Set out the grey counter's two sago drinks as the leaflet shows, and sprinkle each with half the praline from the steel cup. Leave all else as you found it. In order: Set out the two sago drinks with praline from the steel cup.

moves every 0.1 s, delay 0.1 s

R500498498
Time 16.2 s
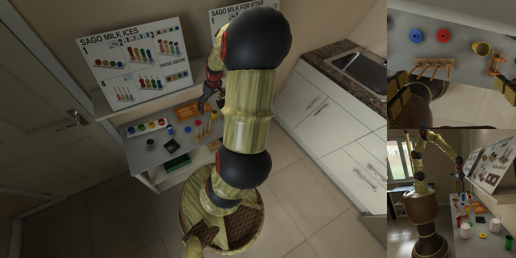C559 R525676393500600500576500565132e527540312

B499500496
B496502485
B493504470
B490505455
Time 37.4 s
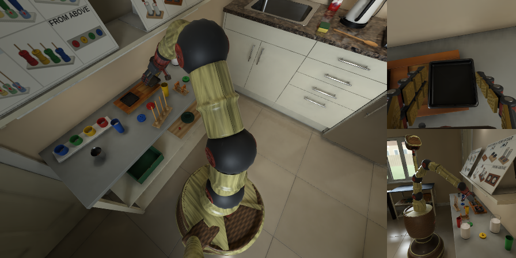C559 R436658431452581533565508576081e506550324

R484498487499496501500
R493498494
hold
R501498499
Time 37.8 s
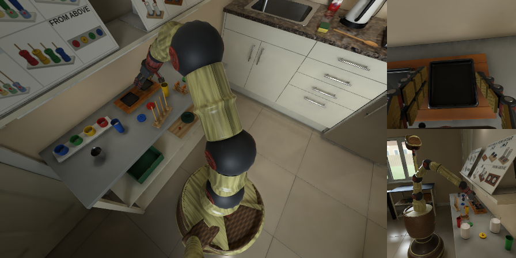C559 R428658424450582529559509580081e504549322

hold
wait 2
R501498500
R502498500
hold
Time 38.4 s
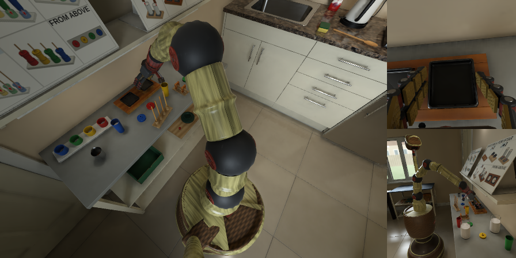C559 R428658424450581528559509580081e504550322

hold
hold
R493501502500499504500
R487504505500499508500e495510513
R491505504500499508500e497509513
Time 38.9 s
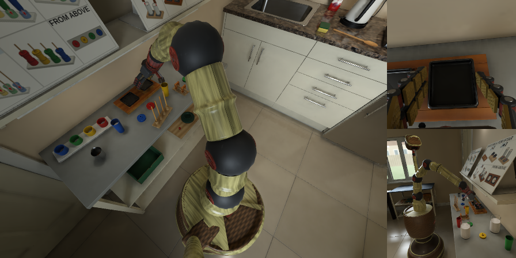C559 R428658424449581528559509580081e504550323

R498504501500500506500
R502503498500500504500
R503501499
R507500499
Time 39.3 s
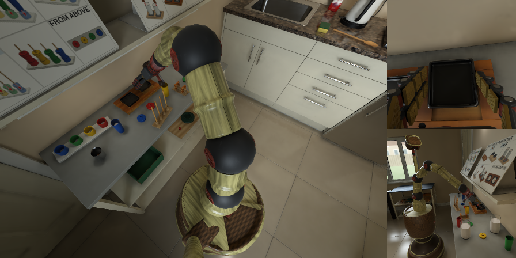C560 R425661426441575528557516581081e504553326

R510500499500500499500
R507500499500500496500
R502501499501500493500
R498502500502500492500
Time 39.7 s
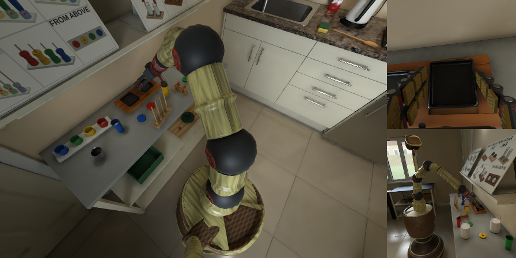C559 R427662426441576527557516581081e504553326

R498502500502500494514
R499500500501500497500
hold
hold
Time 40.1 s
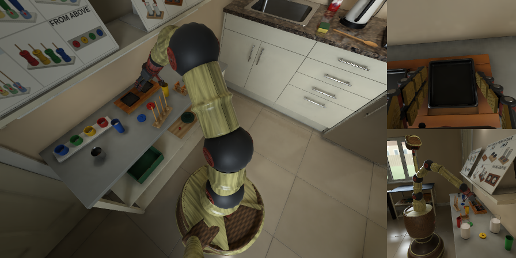C559 R427663426449581529558508581081e502552326

hold
hold
hold
hold
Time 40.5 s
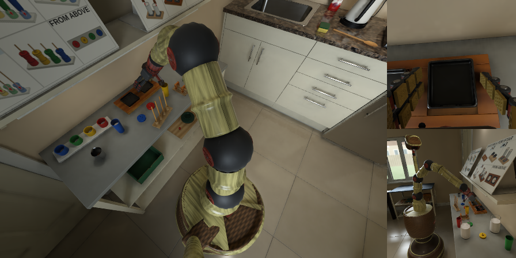C560 R427664426449581529559508581096e502552326

R499498499499500499500
R499498500499500499480
R499498500
hold
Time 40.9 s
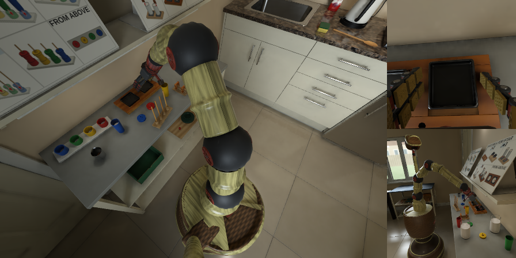C559 R426663426450582528559508581096e501552326

hold
hold
hold
hold
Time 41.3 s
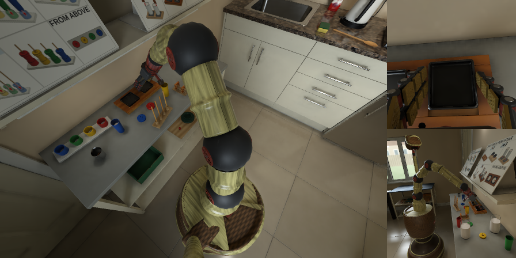C559 R426663426450582528559508581082e501552326

hold
R502493499
R503489497
R505488495
R507492494499499500500
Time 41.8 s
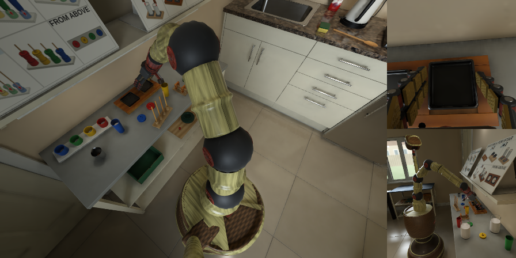C560 R427661425450582528559508581081e502551325

hold
R502497499500500500500
hold
hold
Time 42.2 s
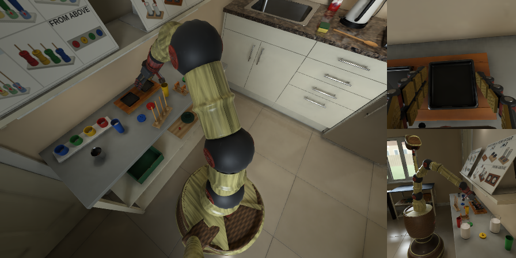C560 R428660424450582527558509581081e503550324

R498499499498501502500
R496500500497501504500
R497502501497500505500
R500503500499500505500
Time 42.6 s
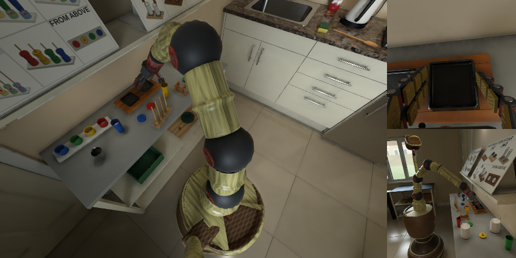C559 R427660425447581526559513580081e503550325

R502503499
R503501499
R507499499
R510499499
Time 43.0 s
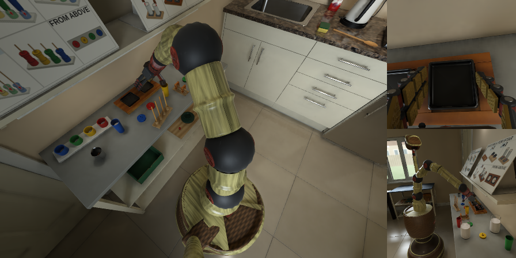C560 R428662425444579525558515580081e504552326

R507500498500500497500
R502502499501500493500
R499504499501500492500
R498503499501500493514
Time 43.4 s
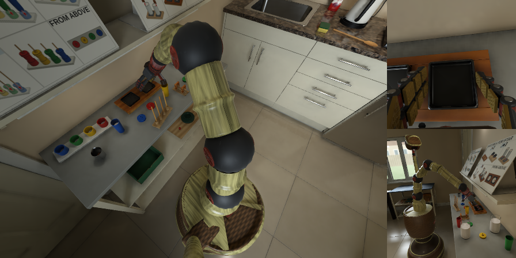C559 R429663425448581526559512580081e504551325

hold
hold
hold
hold
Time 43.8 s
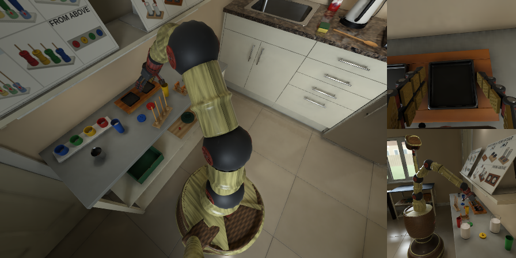C560 R429664425453584526559508580089e502551325

hold
hold
hold
R502490498
R505482499501500500500
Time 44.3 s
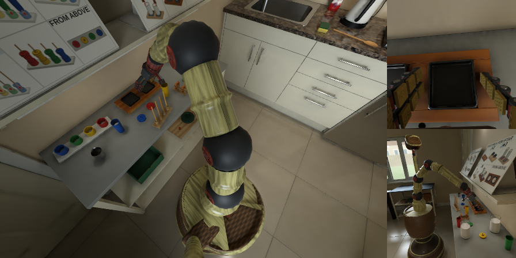C560 R429664425453584526559508580096e502551326

R512478506503501502500
R520481515505502505500
R528483526507503507500
R534484533508504508500
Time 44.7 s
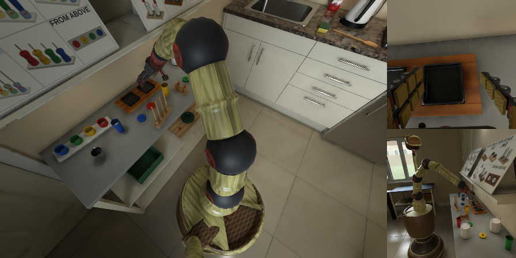C559 R435656429450580532561506579096e506548323

R537483536509504508500
R537483537509504507500
R536482537507504506500
R535482537506504504500
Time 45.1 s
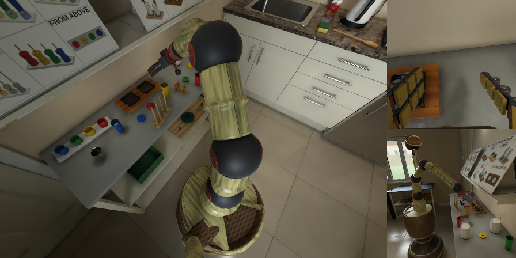C559 R450649445443570544564504576096e513550325

R534483537504504502500
R533482537503504500500
R533481536501504498500
R534481536500504497500
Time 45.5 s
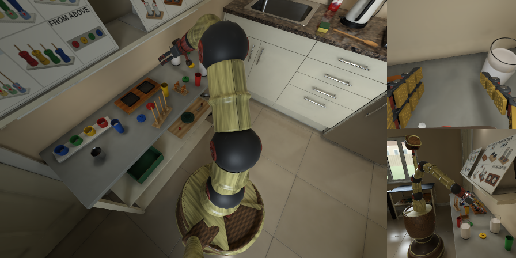C560 R465642461444566550568502573096e518553331

R533482535499503497500
R530484532499503497500
R523488524499503497500
R515491514500502498500
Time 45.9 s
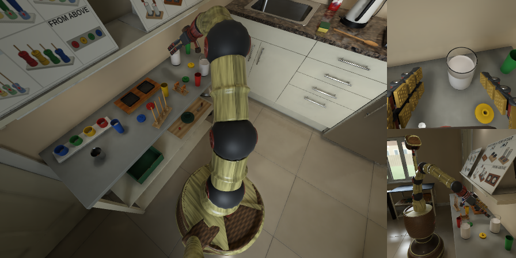C560 R478636476449570550571501570096e522557339

R507494506
hold
hold
hold
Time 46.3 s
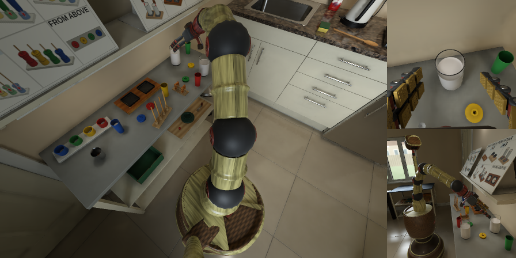C560 R481635479451571551572500570096e523558342

hold
hold
R500498498
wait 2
R495505501
R490513506500500499500
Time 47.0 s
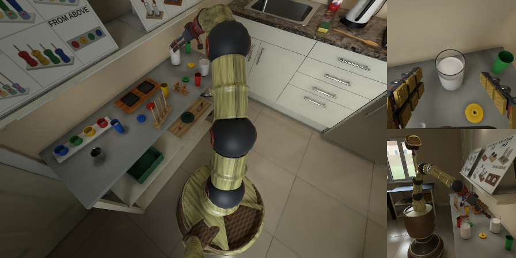C560 R481635479451570551572500569096e523558342

R485523512
R482528515
R484527514
R487520511
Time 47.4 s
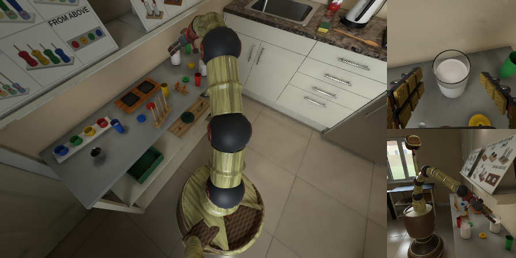C560 R474646485451571550572500570096e520564348

R493511506
R496506502500500500462
R498502501
hold
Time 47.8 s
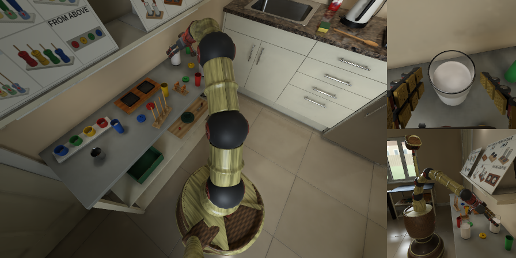C560 R471651488451571550572500570096e518569353

R499500499
hold
hold
hold
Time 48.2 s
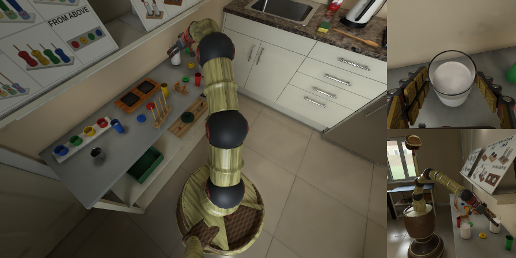C560 R471652488451571550572500570075e518570353

hold
hold
R499492497
R498486495
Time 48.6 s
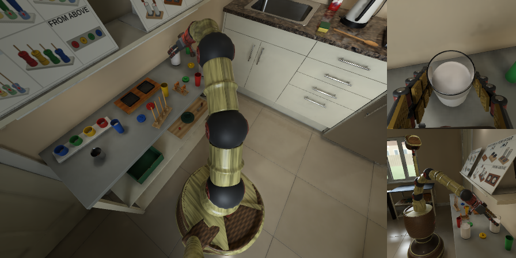C560 R471652488451571550572500570066e517570353

R492482486501499501500
R486482474501497501500
R479484464501496500500
R475486459500495500500
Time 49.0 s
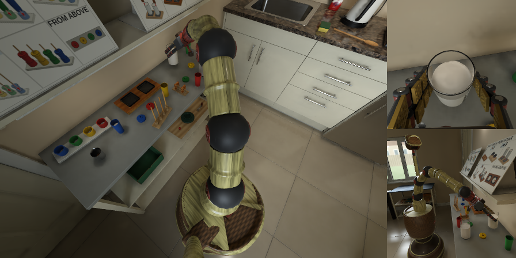C560 R468648482450571550570500571066e517565348

R473489456499495500500
R473491455499495500500
R472492455500494500500
R471492455500494500500
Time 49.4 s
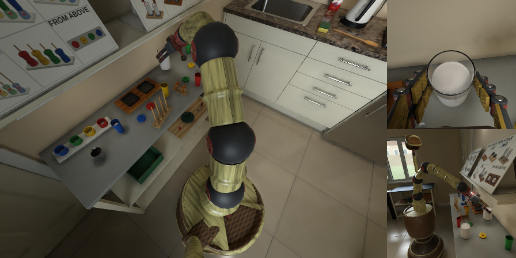C560 R455644462447571546565499576066e514556336

R471492455500494500500
R471493455500495500500
R471494455499495500500
R471494455499495500500
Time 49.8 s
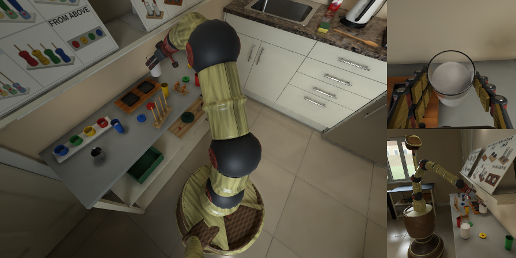C560 R442642443443571542559499581066e512550324

R471494456500494501500
R471495456500494501500
R471497456499495500500
R471497456500495500500
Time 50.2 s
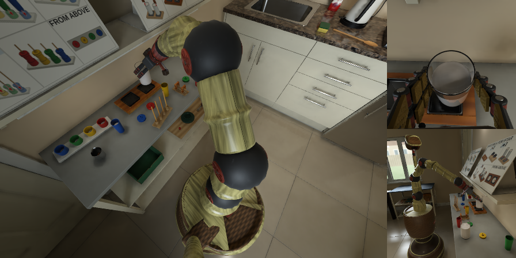C560 R431641427440571538553499585066e510546314

R471497456500495500500
R472498458499495500500
R475499463499496501500
R480501469500496501500
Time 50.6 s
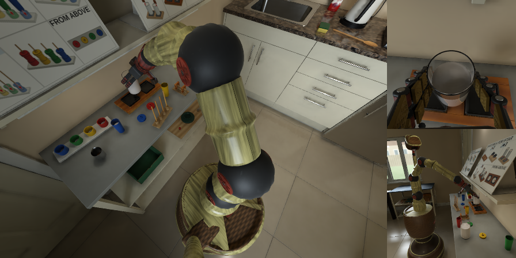C559 R417641407438571533547499588066e509543305

R487500478
R493501486500498500500
R497500494
hold
